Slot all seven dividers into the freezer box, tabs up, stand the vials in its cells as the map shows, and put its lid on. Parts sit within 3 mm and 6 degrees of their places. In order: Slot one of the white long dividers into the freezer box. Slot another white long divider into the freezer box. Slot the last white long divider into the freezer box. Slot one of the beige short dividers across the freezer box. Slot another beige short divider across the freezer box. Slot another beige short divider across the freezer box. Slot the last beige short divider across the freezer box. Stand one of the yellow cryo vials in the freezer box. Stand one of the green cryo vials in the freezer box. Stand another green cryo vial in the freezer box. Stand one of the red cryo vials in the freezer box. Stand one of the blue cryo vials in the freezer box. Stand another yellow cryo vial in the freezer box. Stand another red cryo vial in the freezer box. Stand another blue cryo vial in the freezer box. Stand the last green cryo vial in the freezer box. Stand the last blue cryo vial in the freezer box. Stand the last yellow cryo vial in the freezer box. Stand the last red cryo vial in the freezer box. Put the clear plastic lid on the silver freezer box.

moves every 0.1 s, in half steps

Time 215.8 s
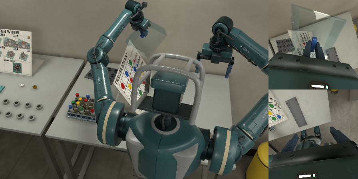C543 R576669459500600500596500471110e630650421 L507681564527588539571509430016e452669490

L398466479509522503500
L401476475508520504500
L405486474506518504500e429506469
L416490475504514505500
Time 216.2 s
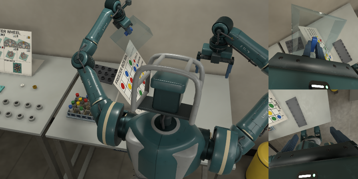C543 R576669459500600500596500471110e630650421 L486676559531587540559515421016e436670484

L434494479504510505500
L443498481504510505500
L431502476504512505500
L414506469504516507500
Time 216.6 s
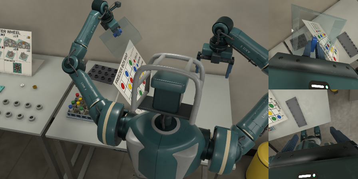C543 R576669459500600500596500471110e630650421 L472676554530587539552520417016e426672479

L403512462505518509500
L402518458503520510500
L405526453499524511500
L410536450497526511500
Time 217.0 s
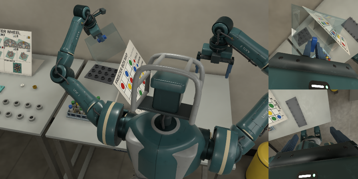C543 R576669459500600500596500471110e630650421 L451680546530588537537525410016e414678470

L416548448496526512500
L423560445494528513500
L435570441490530516500
L447578440489528518500
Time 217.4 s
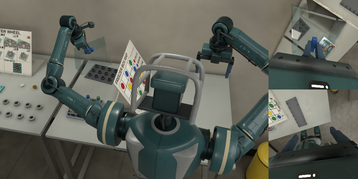C543 R576669459500600500596500471110e630650421 L435692534527593527515523404016e405686461

L459586440485528520500
L468592441483526520500
L475594443484526522500
L476594445484524522500
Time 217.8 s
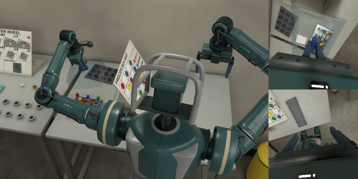C543 R576669459500600500596500471110e630650421 L427712521516598512492514401016e399693451

L476594445484522522500
L481572456489518516500
L491532478494510508500
hold
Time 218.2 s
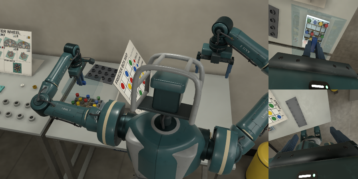C543 R576669459500600501596500471110e630650421 L423727513505600503479504402016e396696444

hold
hold
L500498500
L499506498
L497540490497504505500
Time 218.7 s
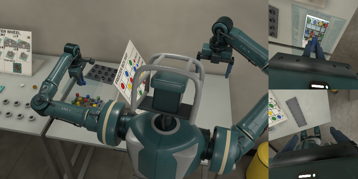C543 R576669459500600501596500471110e630650421 L423727513505600503479504402016e396696444

L492574482497506509500
L493584485
L496574493499502503500
L499552498
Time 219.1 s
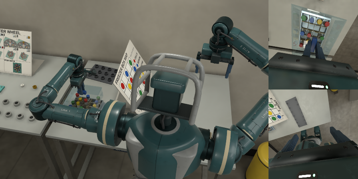C543 R576669459500600501596500471110e630650421 L422743510501600501475501403016e395698440

L500530500e501506497
L500512500e502506499
L500502500e502504499
Le502500499
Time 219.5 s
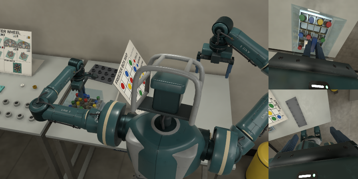C543 R576669459500600500596500471110e630650421 L422748510500600501475501403016e395699440

hold
hold
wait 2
L501500502
L504502505501500502500
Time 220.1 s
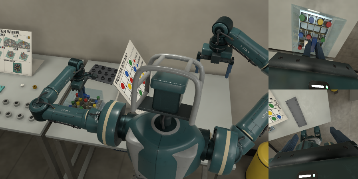C543 R576669459500600501596500471110e630650421 L422748510500600501475501403016e395698440

L504504507499500503500
L504508505
L501510502
L499510498
